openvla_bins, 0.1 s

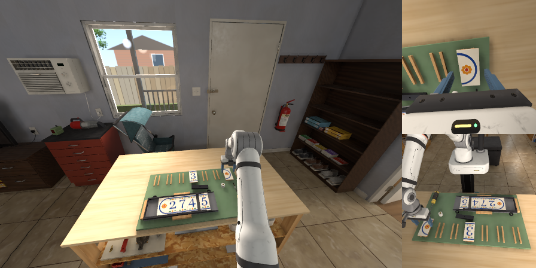R 193 259 958, 0 88 48, 100 -5 8, 72. Camera 749, 0 -88 -48

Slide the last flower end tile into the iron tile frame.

128 133 131 128 128 127 168
